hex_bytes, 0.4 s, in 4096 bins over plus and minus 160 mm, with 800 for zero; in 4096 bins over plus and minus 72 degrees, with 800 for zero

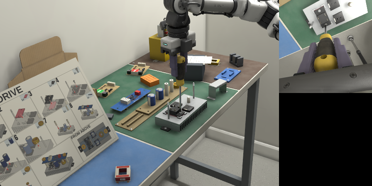R 92 496 1098, 0 100 0, 76 0 65, 31. Base. Camera 697, -3 46 89, 100 7 0

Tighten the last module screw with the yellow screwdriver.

7F77ED7F88007FD305CD3800800800
